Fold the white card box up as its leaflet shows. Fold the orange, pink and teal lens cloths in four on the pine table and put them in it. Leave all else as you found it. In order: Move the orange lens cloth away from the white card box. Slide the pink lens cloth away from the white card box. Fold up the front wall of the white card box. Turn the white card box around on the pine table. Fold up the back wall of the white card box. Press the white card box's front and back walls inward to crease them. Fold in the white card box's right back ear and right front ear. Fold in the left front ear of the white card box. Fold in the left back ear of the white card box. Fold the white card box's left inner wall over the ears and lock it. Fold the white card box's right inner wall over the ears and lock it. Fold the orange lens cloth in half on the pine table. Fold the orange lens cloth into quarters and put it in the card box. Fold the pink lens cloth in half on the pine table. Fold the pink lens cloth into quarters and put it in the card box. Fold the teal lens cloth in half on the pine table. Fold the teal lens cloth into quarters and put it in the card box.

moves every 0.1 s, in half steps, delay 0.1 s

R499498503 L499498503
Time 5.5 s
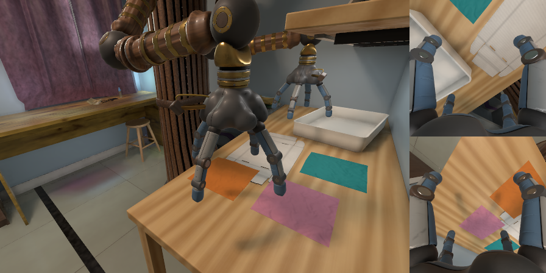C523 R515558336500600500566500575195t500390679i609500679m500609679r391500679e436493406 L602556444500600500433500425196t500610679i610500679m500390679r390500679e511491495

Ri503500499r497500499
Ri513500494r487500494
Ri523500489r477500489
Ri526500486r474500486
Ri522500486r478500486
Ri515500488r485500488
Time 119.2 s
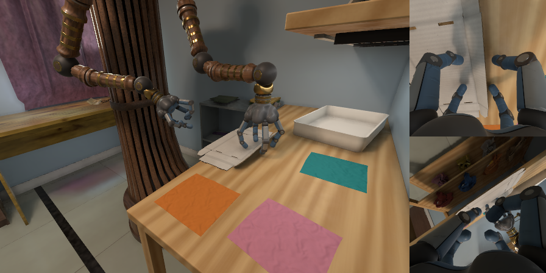C523 R482574454574564478561423481015t500500679i534500632m500535632r466500632e331505494 L556587425500600501600500498098t500559679i559500679m500442679r442500679e499509511

hold
hold
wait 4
Re499502487
Re495502474
Re496502465
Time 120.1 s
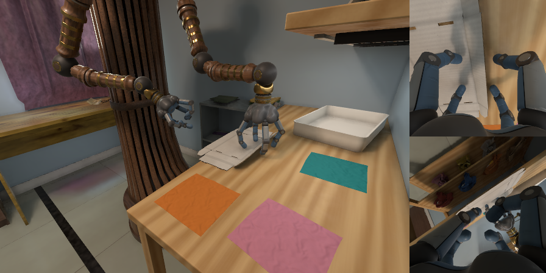C523 R482574454574564478561423481015t500500679i534500632m500535632r466500632e331505492 L556587425500600501600500498100t500560679i560500679m500440679r440500679e499509511

Re495502463
Re497502462
Re497502462
Re498502464
R503504503500502500500
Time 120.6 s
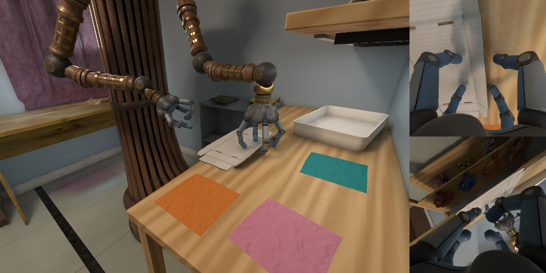C523 R482574454574564479561423481015t500500679i534500632m500535632r466500632e329505482 L556587425500600501600500498100t500560679i560500679m500440679r440500679e499509511

R508508503499504498500
R511512506497504499500
R514514507499506498500
R513516505499506498500 L501492502
R513516505499506498500 L501484502
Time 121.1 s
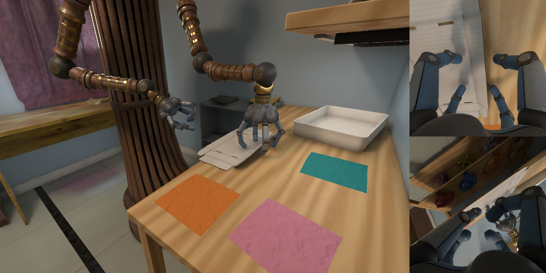C523 R485578455574563475559422479015t500500679i534500632m500535632r466500632e333507487 L556587425500600501600500498100t500560679i560500679m500440679r440500679e499509511

R516518506499508498500 L498478501
R518518505498508496500 L497478503
R518520505497508497500 L499478503
R520518507497508499500 L501478502
R523518508499508498500 L501482502
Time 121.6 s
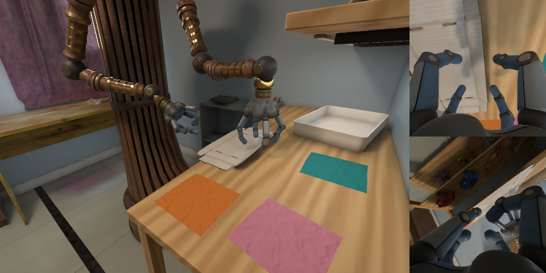C523 R490583455573561468556421476015t500500679i534500632m500535632r466500632e341510497 L556581425501600501600499498100t500560679i560500679m500440679r440500679e499509512

R520520507498508496500 L499486503
R522520506498508496500 L497492503500498500500
R523520508498510496500e537510530 L494496507500494500500
R523520508499510498500e539508531 L488500512498492501500
R523520508499508498500e540508533 L483500516498492501500
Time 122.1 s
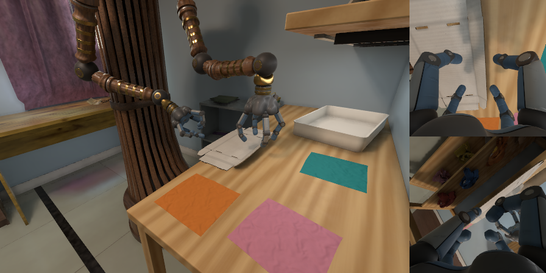C523 R496589457571558461551419472015t500500679i534500632m500535632r466500632e351512506 L555579426500600500600500502100t500560679i560500679m500440679r440500679e498510513

R525520507499506498500e538508523 L479500522500492500500
R525520507499504498500e534512503 L477500523500492500500
R525520509e529514492 L475500522500492500500
R528522510e527516482 L475500522500492500500
R528520510e529516481 L478500520500494500500
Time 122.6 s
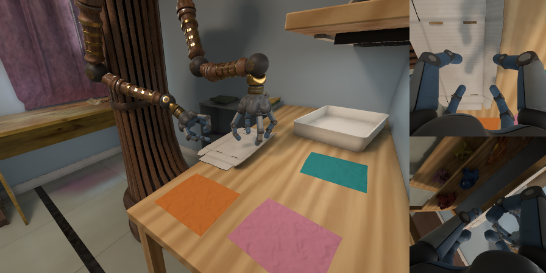C523 R504595458571557458549418471015t500500679i534500632m500535632r466500632e360515508 L549580431501600500600499509100t500560679i560500679m500440679r440500679e493514520

R525518509e529512485 L480504519501496502500
R524516505 L481506517501498502500
R522512501 L480508515
R521506498 L482512514
R517504495 L484514513
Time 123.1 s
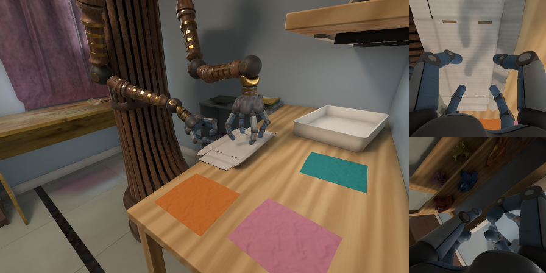C523 R511599459571557458549418471015t500500679i534500632m500535632r466500632e366518505 L544582436500600500599500511100t500560679i560500679m500440679r440500679e490517525

R518500490 L489512509
R515500489 L492512506
R515500489 L493514505
R516500487 L495514504
R514500487 L497512503
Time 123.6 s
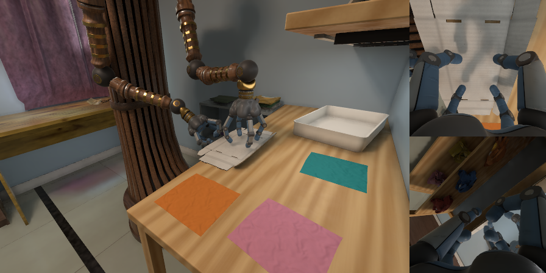C523 R515599455571557459550418471015t500500679i534500632m500535632r466500632e370520501 L542586437500600500599500511100t500560679i560500679m500440679r440500679e489518527

R513498490 L498512501
R508498494 L498508501
hold
L499498503
hold
hold
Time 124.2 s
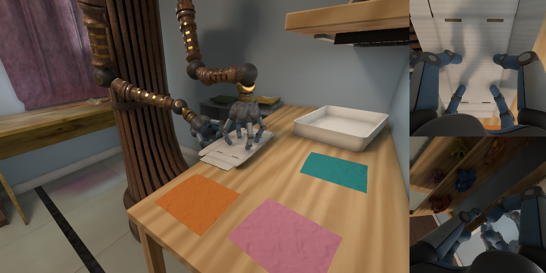C523 R517599453571557459549418471015t500500679i534500632m500535632r466500632e372520500 L542588437500600500599500511100t500560679i560500679m500440679r440500679e489518527

hold
L498502501
L498506501
L498510501
L499512503
L499514503
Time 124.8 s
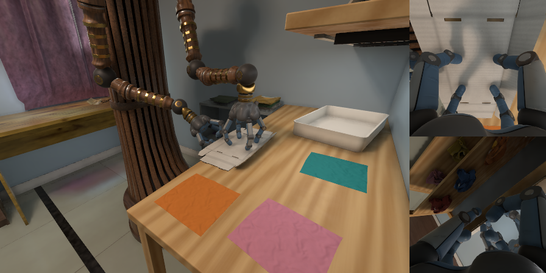C523 R517599454571557459549418471015t500500679i534500632m500535632r466500632e372520500 L542589437500600500599500511100t500560679i560500678m500440679r441500678e489518527

Li500500501
L499516503r499500501
hold
Lr498500501
hold
Lt500501500m498500501
Li499501501
Lr497500501
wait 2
R498496501
R498494501 Lm497499501
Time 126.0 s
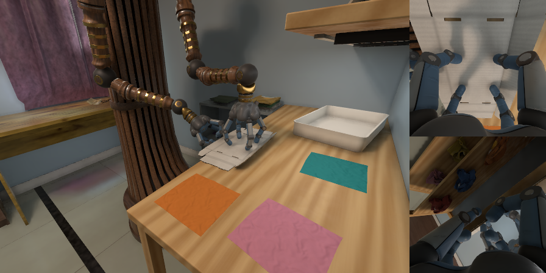C523 R517599453571557459549418471015t500500679i534500632m500535632r466500632e372520500 L542589437499600500599501511100t500560679i560500679m501441679r441500678e489517527

R498492501 Lr496500502
R498490501
R498490501 Li499501501m497499500
R500490500
R500490500 Li498501501
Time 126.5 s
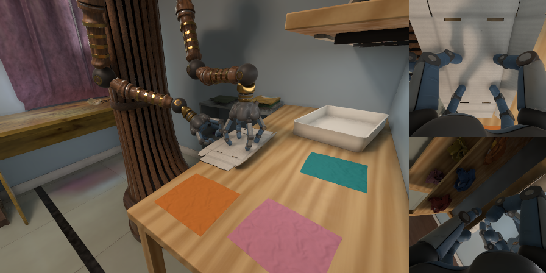C523 R517597454571557459549418471015t500500679i534500632m500535632r466500632e371520500 L542588437499600500599501511100t500560679i560500679m500440679r441500679e489517527

R500488500 Lr495500501
R499486503
R499486503
R500486500 Lm500499500r494500502
R500486500
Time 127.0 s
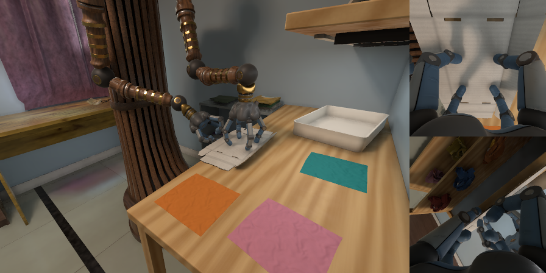C523 R517594454571557459550418471017t500498680i534500632m500535632r466500632e370520500 L542589437500600500599500511101t500560679i560500679m498440679r441500678e489517527

R500486500t500503498
R500484500t500505498 Lm501499501
R500484500t500507497
R500484500t500509495 Lr493501502
R502484499 Lm502499500
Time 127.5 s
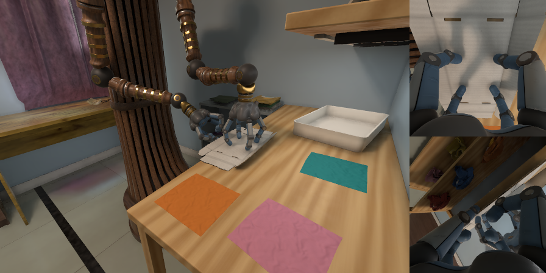C523 R517591454571558459550418471022t500493682i534500632m500535632r466500632e369520500 L542588437500600500599500512101t500560679i560500679m499440679r441500679e489517527

R504484498t500511494
R504484498t500513493
R504484498 Lr492501502
R504486498t500516492 L500516504i498501501
R503486497t500517491 Lm502499501
